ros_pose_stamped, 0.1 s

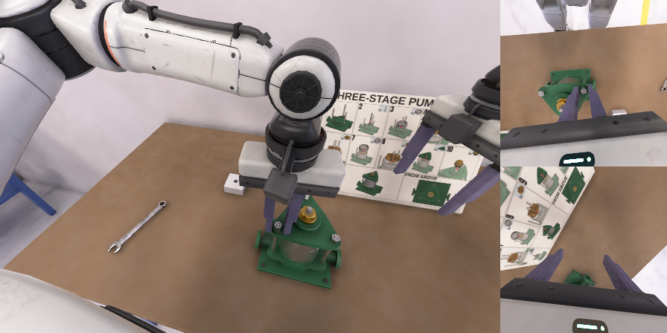R 522 -201 179, 0 0 -100, -84 -55 0, 100. L 350 52 155, 0 0 -100, -20 98 0, 22. Base. Head 21 43. Camera 148 30 480, 69 26 -68, 36 -93 0
right_pose: {position: {x: 0.5221, y: -0.2005, z: 0.1788}, orientation: {x: -0.880, y: 0.474, z: 0.002, w: 0.002}}
right_gripper: {position: 0.1000}
left_pose: {position: {x: 0.3499, y: 0.0517, z: 0.1548}, orientation: {x: -0.099, y: 0.995, z: 0.002, w: 0.002}}
left_gripper: {position: 0.0220}
base: {forward: 0.0000, left: 0.0000, turn_left: 0.000}
head: {pan: 0.366, tilt: 0.743}

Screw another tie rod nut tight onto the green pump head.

right_pose: {position: {x: 0.5221, y: -0.2005, z: 0.1795}, orientation: {x: -0.880, y: 0.474, z: 0.001, w: 0.002}}
left_pose: {position: {x: 0.3495, y: 0.0517, z: 0.1554}, orientation: {x: -0.328, y: 0.945, z: 0.002, w: 0.001}}
